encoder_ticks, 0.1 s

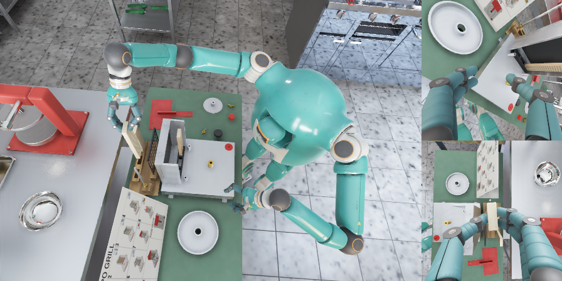R joints 101 58 -41 57 88 -101 62, 625 -278 493, 31 30 -90, 78 -63 6, 10, tips 0 -13 145, 12 14 146, -12 14 146. L joints 47 55 -32 129 -115 71 -20, 429 88 222, 34 -54 -77, -8 -83 55, 50, tips 0 34 146, 12 -33 147, -12 -33 147. Torso joints 468. Base. Camera 690 204 1174, -33 -35 -88, -78 62 5
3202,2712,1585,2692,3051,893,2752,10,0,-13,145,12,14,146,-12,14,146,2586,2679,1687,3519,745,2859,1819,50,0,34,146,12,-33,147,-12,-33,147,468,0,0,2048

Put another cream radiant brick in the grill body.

3237,2726,1583,2771,3086,862,2838,0,0,17,127,12,-10,135,-12,-8,136,2583,2677,1684,3517,743,2857,1817,50,0,34,146,12,-33,147,-12,-33,147,470,0,0,2048
